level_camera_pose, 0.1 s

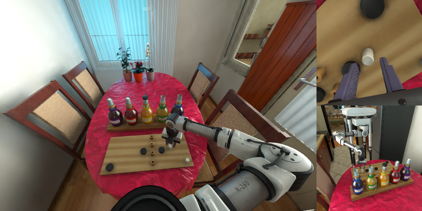R 80 630 363, 0 100 1, 94 0 -35, 37. Base. Head -11 40. Camera 1466, 0 64 77, 100 0 0
R520657341500600501594500465037 B500500500 E500500

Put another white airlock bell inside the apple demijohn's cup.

R520660341
